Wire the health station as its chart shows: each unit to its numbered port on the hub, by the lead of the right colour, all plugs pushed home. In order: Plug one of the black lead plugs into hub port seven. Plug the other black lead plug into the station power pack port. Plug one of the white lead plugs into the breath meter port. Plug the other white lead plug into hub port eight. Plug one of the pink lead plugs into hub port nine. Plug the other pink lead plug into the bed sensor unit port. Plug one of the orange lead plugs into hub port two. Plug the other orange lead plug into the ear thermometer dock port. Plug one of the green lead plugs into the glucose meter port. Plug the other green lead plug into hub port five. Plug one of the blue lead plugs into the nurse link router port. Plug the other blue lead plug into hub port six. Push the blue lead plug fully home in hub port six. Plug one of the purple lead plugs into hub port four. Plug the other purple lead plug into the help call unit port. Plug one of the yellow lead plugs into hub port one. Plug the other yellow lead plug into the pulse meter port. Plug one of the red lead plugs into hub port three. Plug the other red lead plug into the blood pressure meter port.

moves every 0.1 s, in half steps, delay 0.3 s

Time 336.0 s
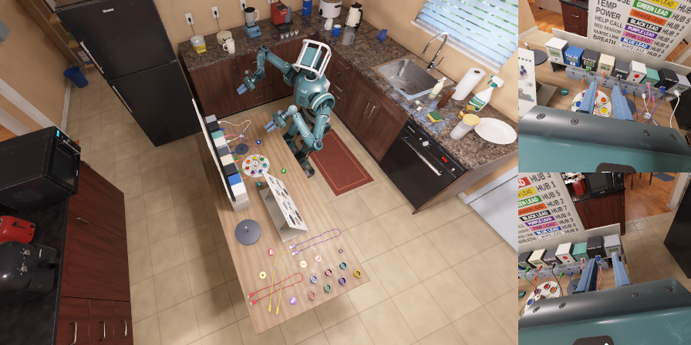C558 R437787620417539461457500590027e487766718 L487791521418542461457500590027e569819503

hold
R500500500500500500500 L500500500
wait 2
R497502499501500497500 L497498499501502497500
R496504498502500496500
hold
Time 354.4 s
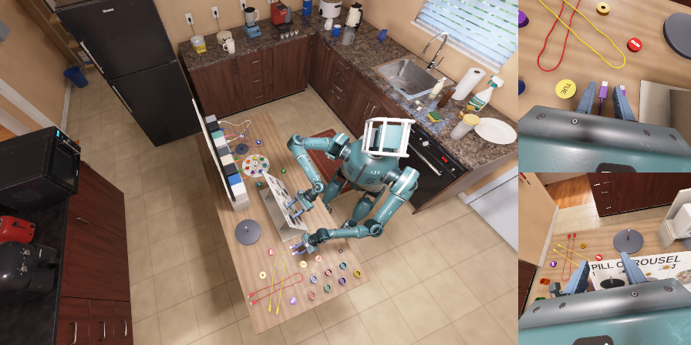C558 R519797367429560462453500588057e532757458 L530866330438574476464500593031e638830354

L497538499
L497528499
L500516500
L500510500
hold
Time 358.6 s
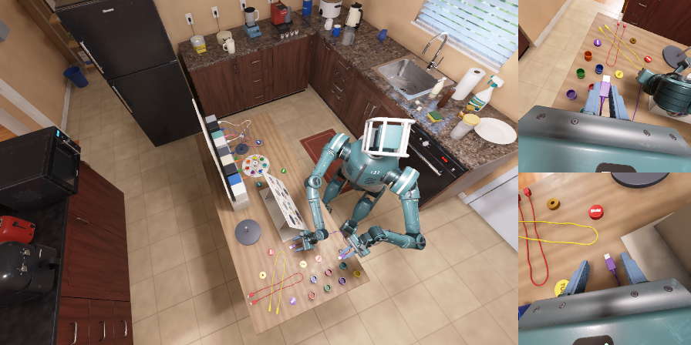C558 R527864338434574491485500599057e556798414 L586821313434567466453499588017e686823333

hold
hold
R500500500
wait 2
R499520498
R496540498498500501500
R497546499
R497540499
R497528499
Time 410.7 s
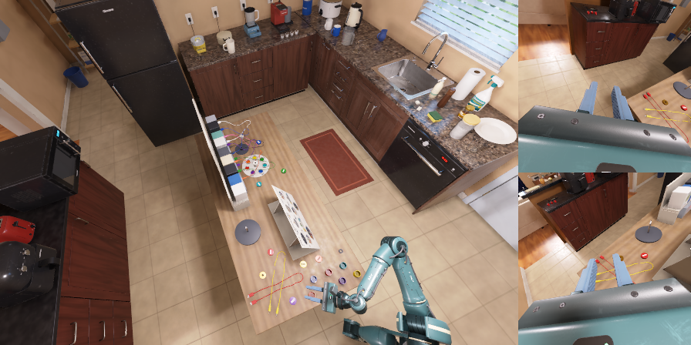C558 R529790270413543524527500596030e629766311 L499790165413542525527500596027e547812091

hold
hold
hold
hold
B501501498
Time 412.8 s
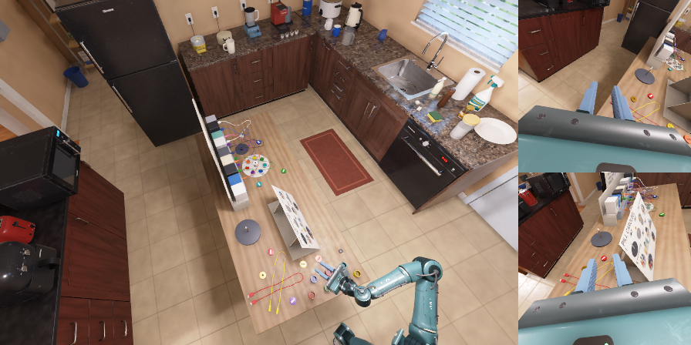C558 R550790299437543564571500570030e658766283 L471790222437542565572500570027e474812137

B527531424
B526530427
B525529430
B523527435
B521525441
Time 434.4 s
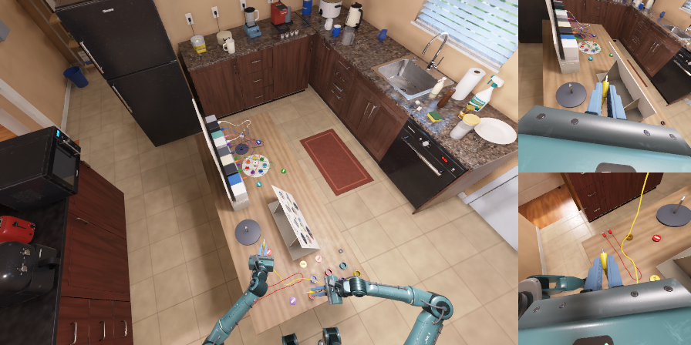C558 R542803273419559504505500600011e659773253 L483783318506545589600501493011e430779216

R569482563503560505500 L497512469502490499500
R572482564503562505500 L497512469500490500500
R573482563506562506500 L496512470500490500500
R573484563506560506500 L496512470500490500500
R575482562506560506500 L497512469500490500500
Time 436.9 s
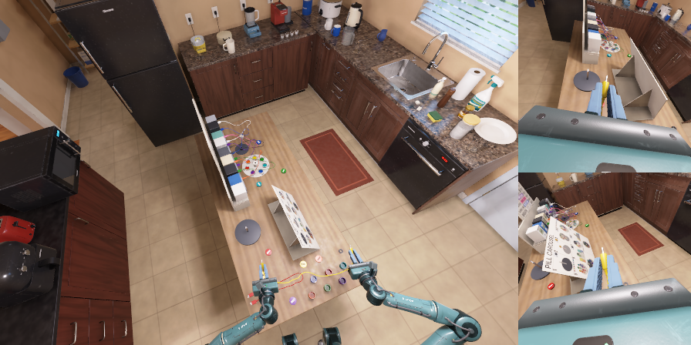C558 R589791314486542589599500515011e668768240 L481790297486542589599501515011e426782209

B500499497
B500496491
B499490481
B497484471
L504498500 B496479461
B495475453
B495472446
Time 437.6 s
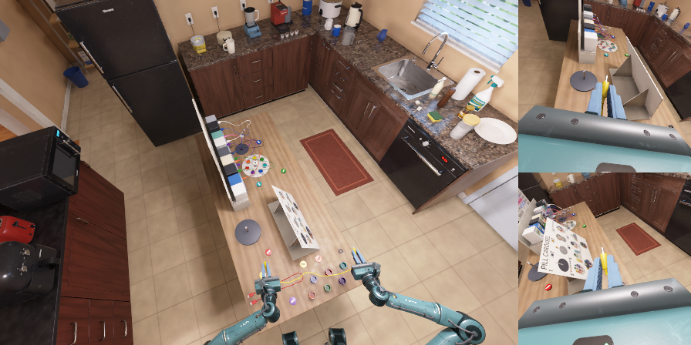C558 R598791312490542590599500511011e676767234 L489791300490542590599500511011e432782216

B494469441
B494467437
B493465434
B493465434
B493466435
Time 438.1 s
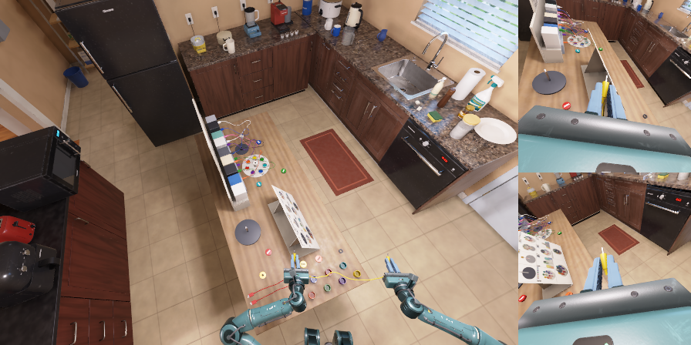C558 R640791300508542590600500491011e702768206 L531790310508542590600500491011e460782240

B493467437
B494470442
B495473448
B496477456
B497481464
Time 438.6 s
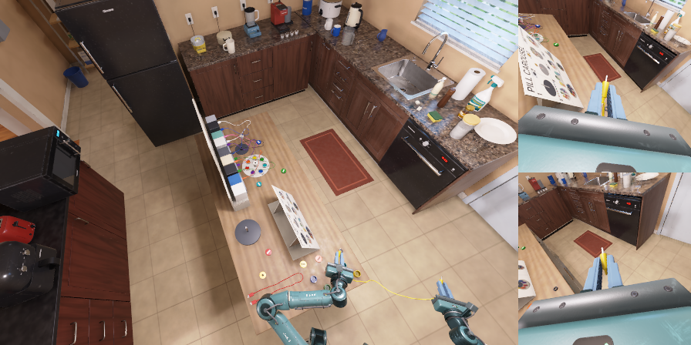C558 R688791272530542585594500467011e724768166 L584790309530542585594501467011e497782259

B498486473
B498491483
B500496493
B504497501
B512493504
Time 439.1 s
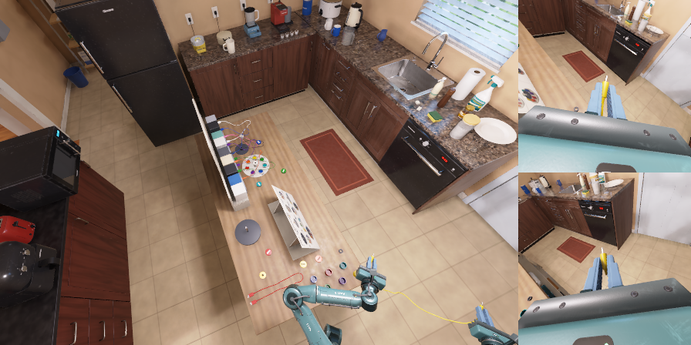C558 R711791251542542580589501454011e731768145 L614790303542542580589501454011e518782265

B521487506
B529482508
B536477510
B543473512
B548470513
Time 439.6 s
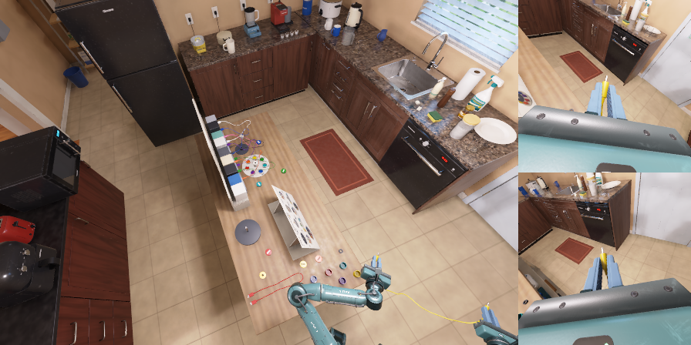C558 R717791256541542581589500454011e740767152 L620790306541542581589500454011e525782268

B551468514
B554466515
B556466516
B556466516
B555466516
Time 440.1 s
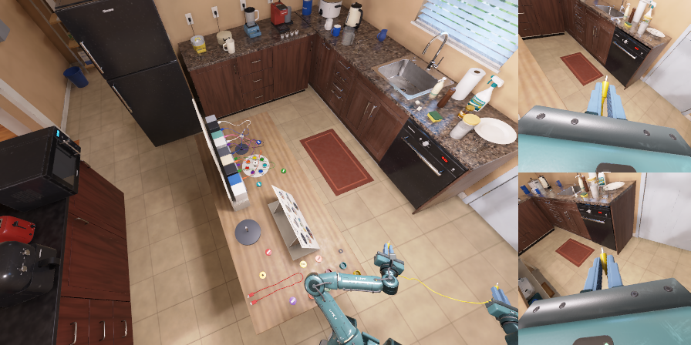C558 R738791277537542583591500459011e768767175 L638790323537542583591501459011e547782281

B552468515
B547471513
B543473512
B537477510
B530481508
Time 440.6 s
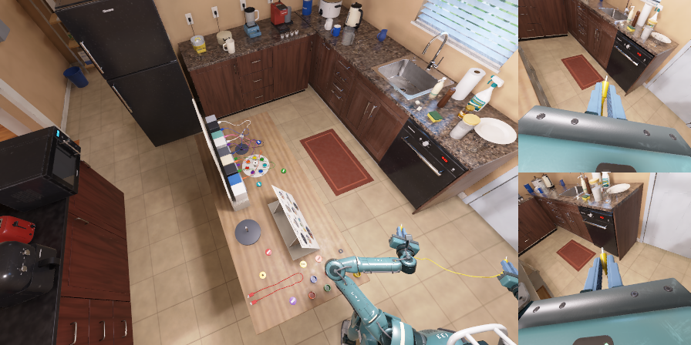C558 R762791304532543585593501464011e796768203 L659790343532542585593501464011e569782295

B523486507
B515491505
B506496502
B503498503
B506496508
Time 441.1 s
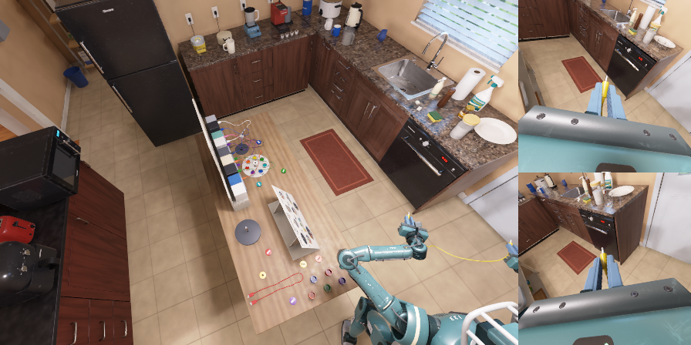C558 R774791319529543586595500467011e810768218 L671790355529542586595501467011e581782303

B513492516
B520489523
B526486530
B531483536
B535481542
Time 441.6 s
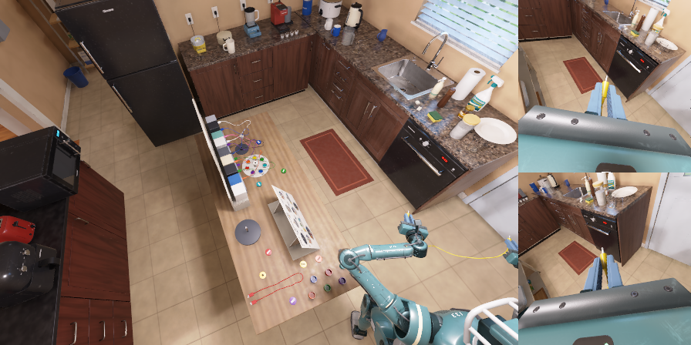C558 R774791326526542587596500471011e815768228 L669790358526542587596501471011e582782303

B540478548
B544476553
B549475557
B553473562
B556471565
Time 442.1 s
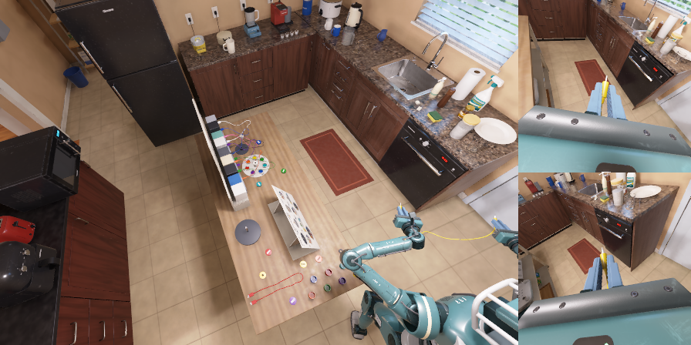C558 R771791355512542590599500486011e827767267 L662790370512542590599501486011e584782301

B557470568
B560470571
B562469573
B563468574
B563468575
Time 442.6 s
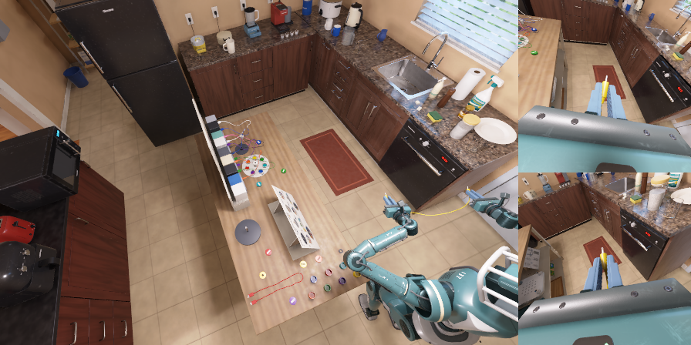C558 R756791398489542590599500511011e832767329 L647790386489542590599501511011e589782300

B563469573
B563468574
B562469573
B559470570
B557471567
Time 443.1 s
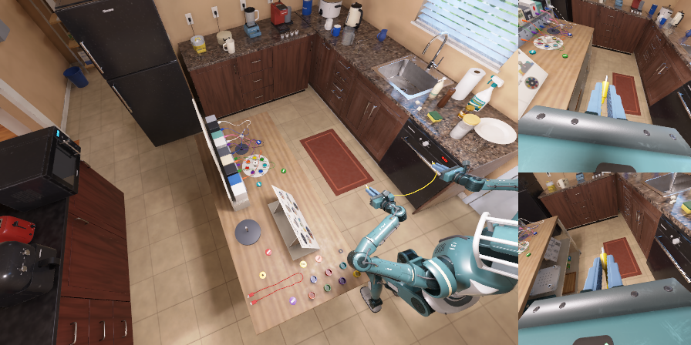C558 R726791442464542583592500539011e818767397 L625790399464542583592501539011e594782300

B555472565
B551473560
B547475556
B543477551
B538480545
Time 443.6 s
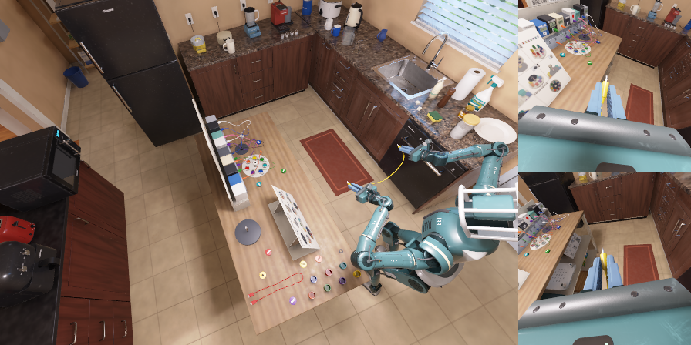C558 R689791473444543571579500562011e791767452 L602790405444542571579501562011e598782301

B533482540
B528484534
B522487527
B516491520
B511494514
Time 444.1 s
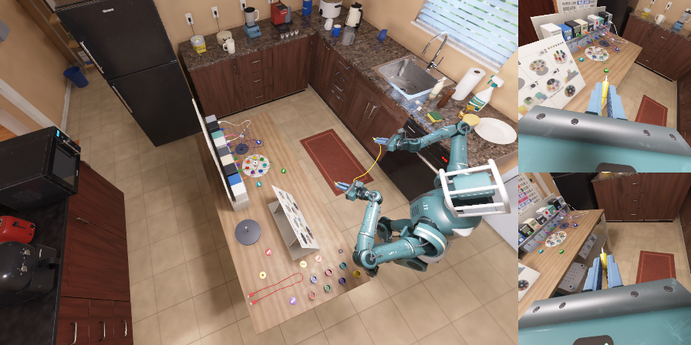C558 R659791488432543560566500575011e765767484 L586790406432542560566501575011e601782303

B506497507
hold
hold
hold
hold
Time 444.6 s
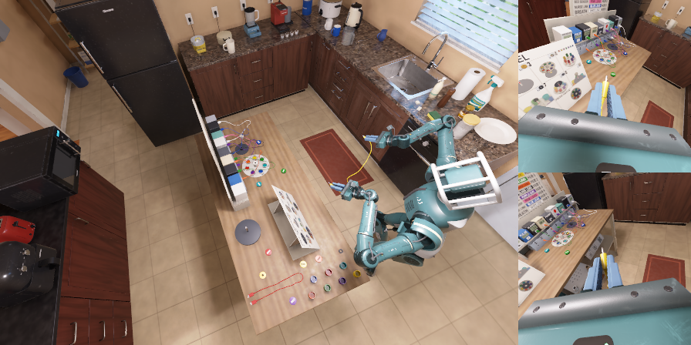C558 R649791491429542556562500579011e757768492 L581790405429542556562501579011e601782303

hold
hold
hold
hold
hold
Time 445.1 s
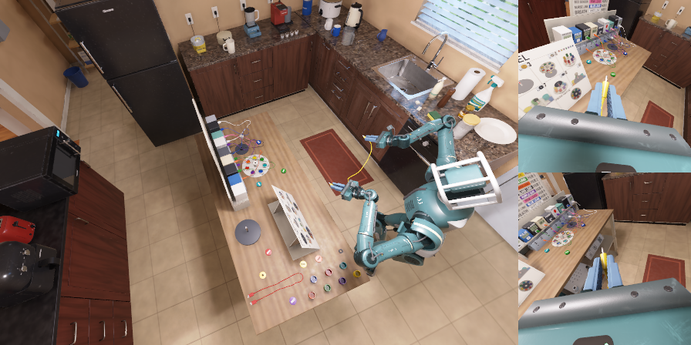C558 R649791491429542556562500579011e757768492 L581790405429542556562501579011e601782303

B502499501
B507496504
B514491508
B521487512
B527484515
B532481518
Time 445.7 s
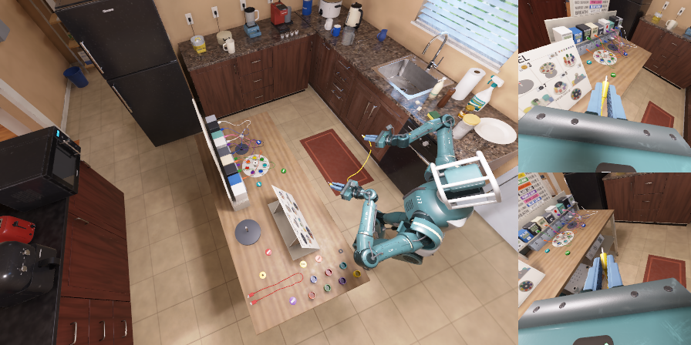C558 R647791493428542555561500579011e754768495 L580790406428542555561500579011e601782305

B537478521
B543475524
B547473526
B551471528
B554469530
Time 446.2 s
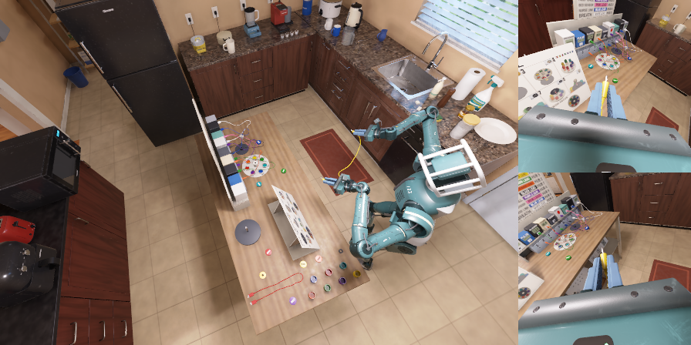C558 R629791508424542550555500584011e736767518 L569790416424542550555501584011e597782317

B557467532
B558466532
B560466533
B561466534
B560466534
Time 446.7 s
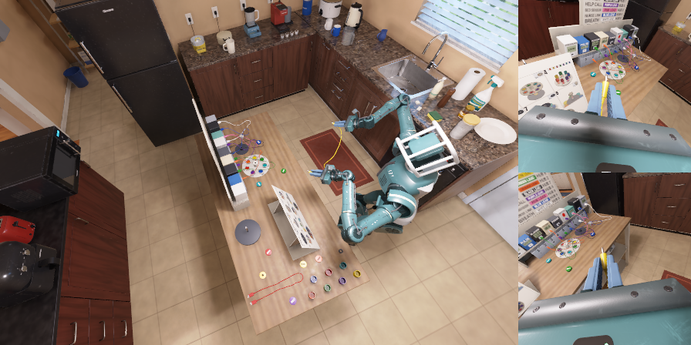C558 R599791529419542540545500590011e704767551 L550790431419542540545501590011e590782335

B559466533
B559466533
B557467531
B554468530
B550471528
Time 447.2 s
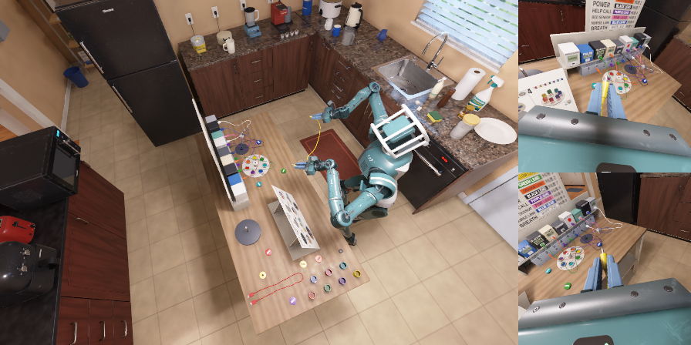C558 R563791547414542529533500595011e665767583 L527790444414542529533501595011e579782354

B547473527
B542476524
B537478521
B532481518
B526485514
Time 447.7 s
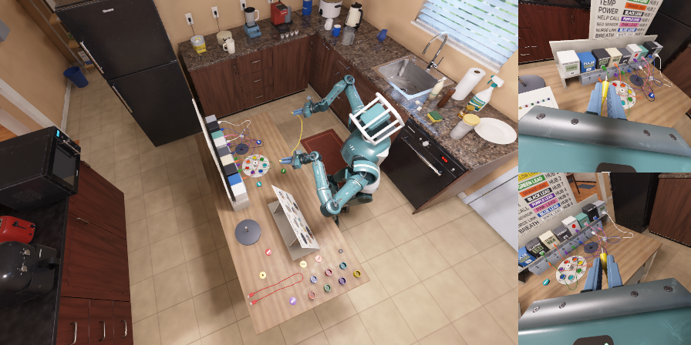C558 R532791559412543520522500597011e629768605 L507790452412542520522501597011e569782368

B520488511
B514491508
B507495504
hold
hold
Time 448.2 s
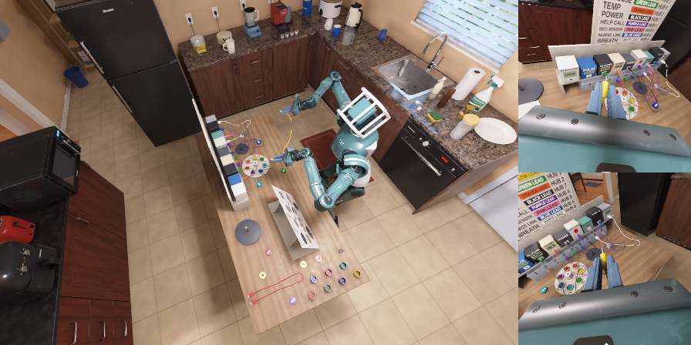C558 R516791563411543515517500599011e611768615 L497790455411542515517501599011e563782375

hold
hold
hold
hold
hold
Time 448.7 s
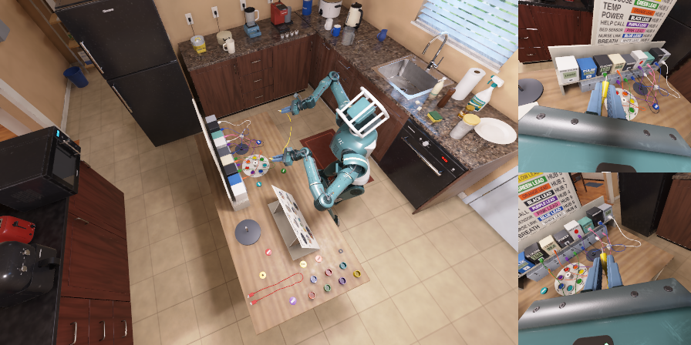C558 R516791563411542515517500599011e611768615 L497790455411542515517501599011e563782375

hold
R493492488501496502500 L493504500500494496500
R484482470502490503500 L483510499500488488500
R470468446500480504500 L468520498499478479500
R460454426500472507500 L457526498498468471500
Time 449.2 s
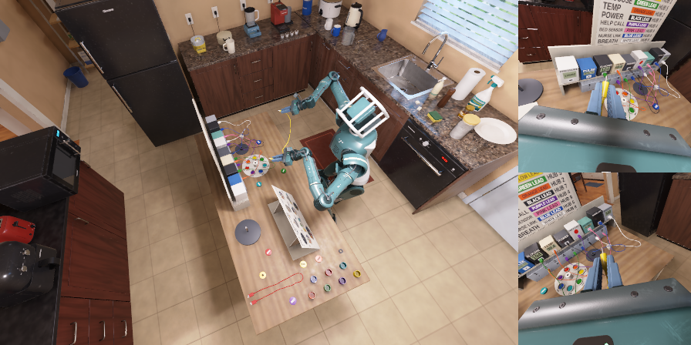C558 R516790562410542514516500599011e610767615 L497791455411544514515500599011e562781376

R453446411501468509500e460468468 L451532500500462465500
R452446410499468510500e458470465 L451536500503460466500
R455448415499470510500e461476467 L452542499505464469500
R461452423498472508500 L453550500505470474500
R468458435498476508500 L454562502505476481500
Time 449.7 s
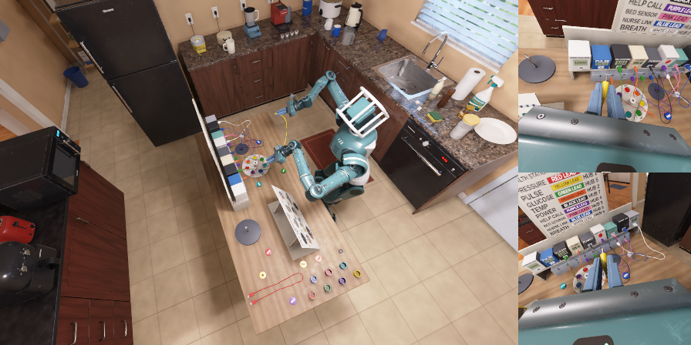C558 R505778542407536492491500600011e600760607 L485798455426566489485500599011e550778391

R475468447499480505500 L454572502504480488500
R481474460498486504500 L454584502501486495500e484528528
R485482472499490503500 L455592504500494500500
R490488480499492503500 L455600504500498504500
R492490484499494503500 L455606504499500505500
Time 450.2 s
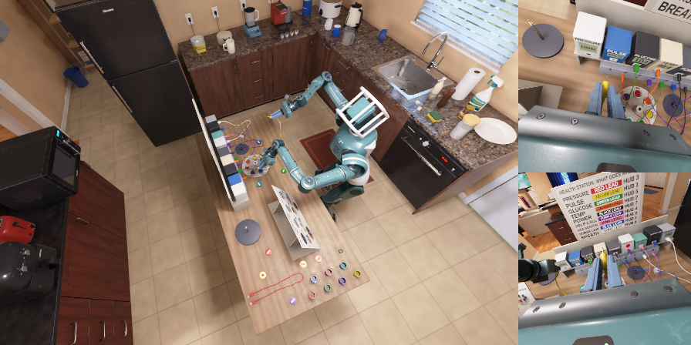C558 R497768525409531472471500596011e592757600 L472817455443579477463500593011e543783404

R493490485499494503500 L455606504497500507500
R493490485 L455606504498502508500e493548527
R493492488500496500500 L459600502e494542529
R494492490500496500500 L462588499499502505500
R497496495 L472560500
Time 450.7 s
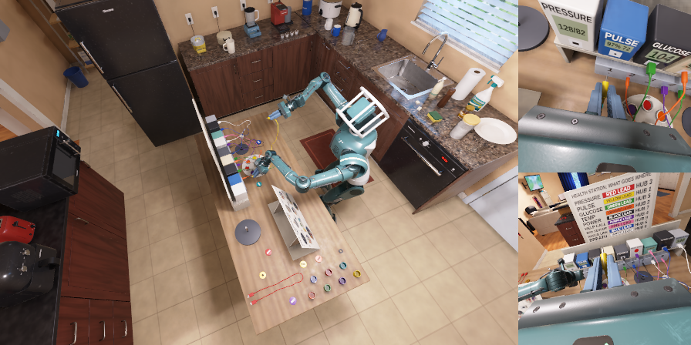C558 R494765520410529467466500594011e590756598 L460846456440576475462500592011e540797411

R501498497 L483532499
L492514498
hold
hold
hold
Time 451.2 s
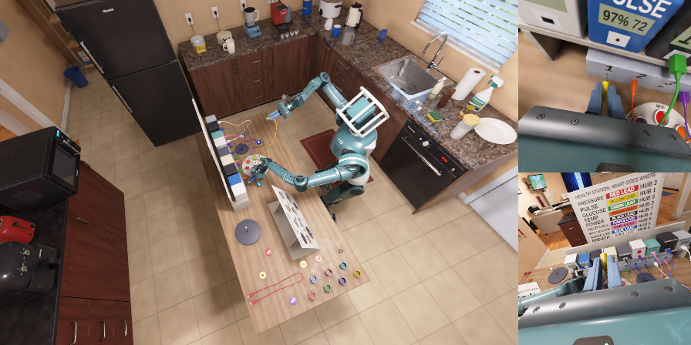C558 R494764519411529465464500593011e589756597 L453860456438574475462500593011e539804417

hold
hold
hold
hold
hold
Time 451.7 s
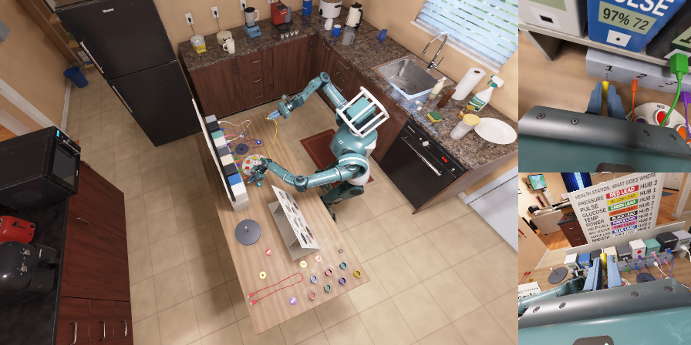C558 R494764519411529465464500593011e589756597 L453860456438574475463500593011e539804417

L498508501
L496516500
L496518500
L497518502
R503500501 L497518502
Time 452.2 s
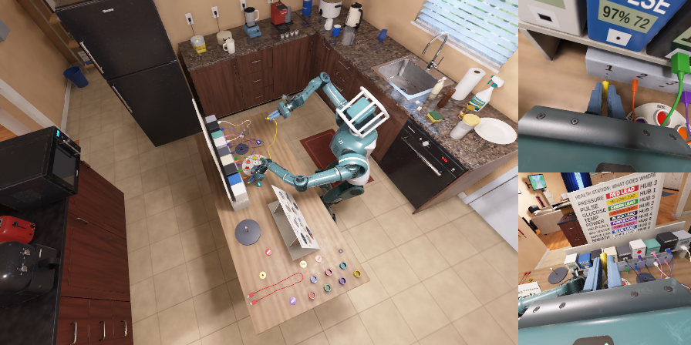C558 R494764519411529465464500593011e589756597 L453862456438574475462500593011e539805418

L497520502
R500500500 L496520500
L495516499
L492510498
L489502497
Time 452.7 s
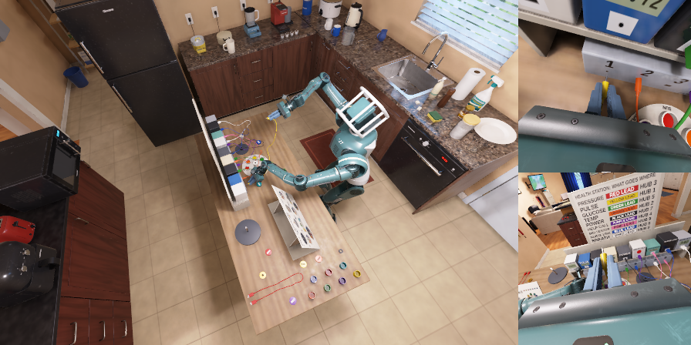C558 R494764519411529465464500593011e589756597 L452867456438574475462500593011e539808420

L488500496
L487500494
L487500494
L488498496
L485498495499500503500
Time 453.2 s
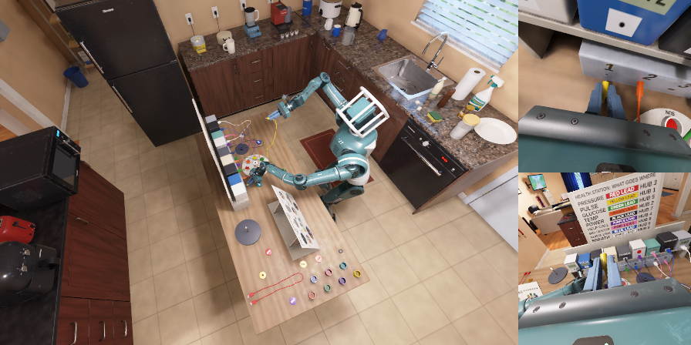C558 R494764519411529465464500593011e589756597 L449869455438574475463500593011e539809423

L482498494
L482498494
L480498491
R497502499500498500500 L484498493
hold
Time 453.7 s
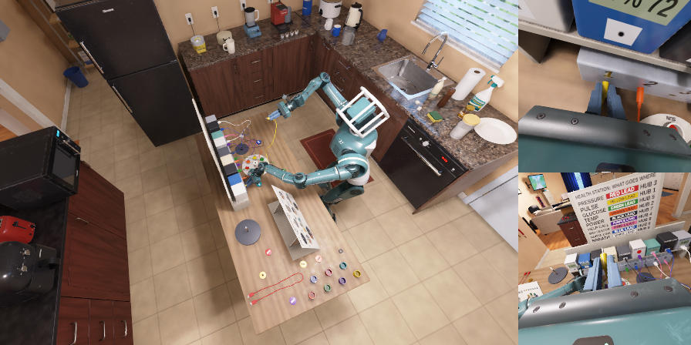C558 R494764519411528465464500593011e589756597 L446869454438575475462500593011e539809425

hold
hold
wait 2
L493498497
L499498498499500503514
L500498500499500503510
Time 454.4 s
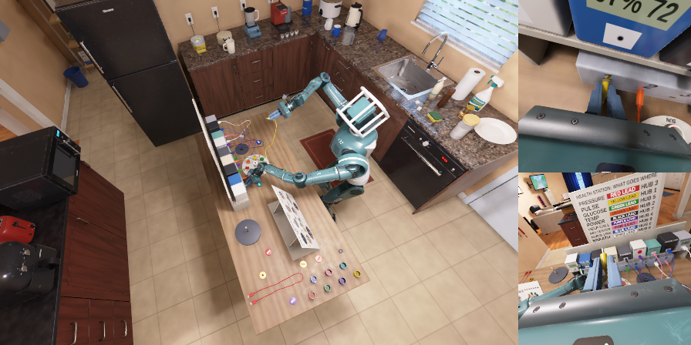C558 R494764519411528465463500593011e589756597 L446869454439575475462500593011e539809426

hold
hold
hold
L507492503
L515478505e499478479
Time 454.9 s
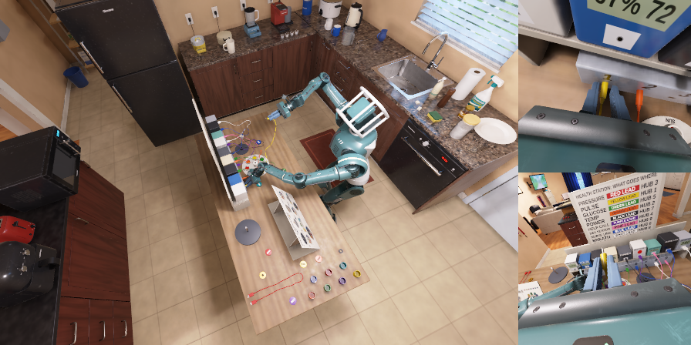C558 R494764519411528465463500593011e589756597 L445868454438574475462500593021e539809425

L531458505501500502500e500470458
L548444501499500503500e506468440
L563432492496500509500e512468427
L578424483494500513500e516462422
L587420478495500515500
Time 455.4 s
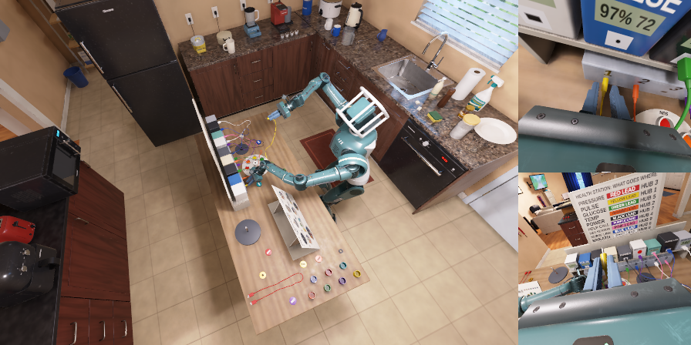C558 R494764519411528465463500593011e589756597 L452860454436573475463500593021e539804416

R500498500 L589418477493500516500
L585414479493502516500
R497498499 L580412482492506514500e525464445
R493496500 L572404487495514515500e532458448
R491494501 L561400493495522515500e537462445
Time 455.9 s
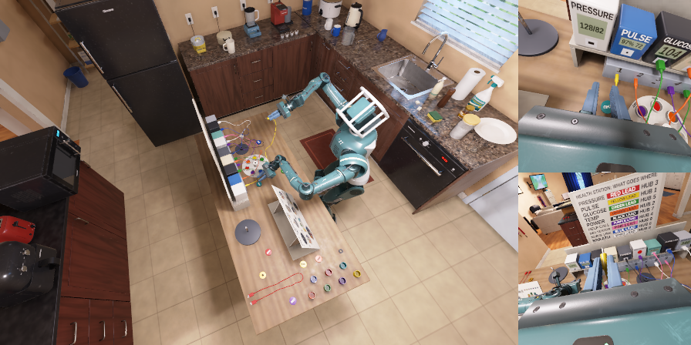C558 R494764519411528465463500593011e589756597 L475838449426561472464499593021e546794396

R487490501 L551392499495532515500e545466443
R486486499 L539386507498542515500e554466442
R483486499e495488489 L533384513499548514500e563470438
R483486499 L531392512499546514500
R488490500 L522418510500534512500
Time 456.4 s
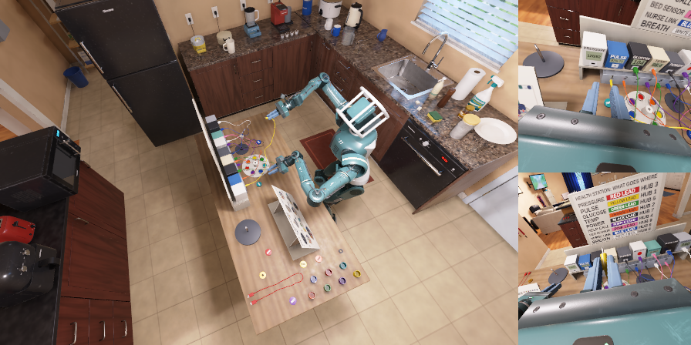C558 R491762519411529465463500593011e588755595 L492809448413548491489499599021e558784380

R491496501 L513448506501522506500
R496498500 L505474504501512502500
hold
hold
hold
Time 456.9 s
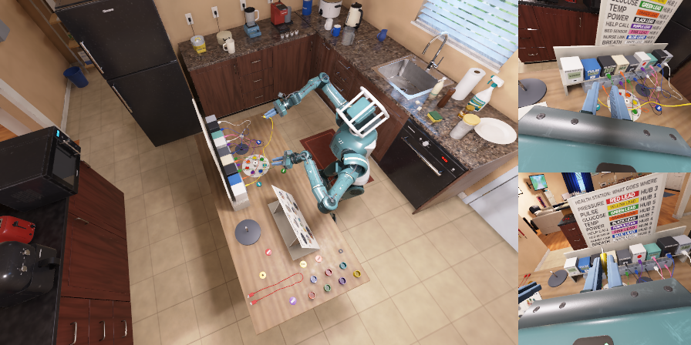C558 R488759519411529465463500593011e587754593 L497790450410541516518500598021e568781371

hold
hold
L500504500
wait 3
B500500503
B500498512
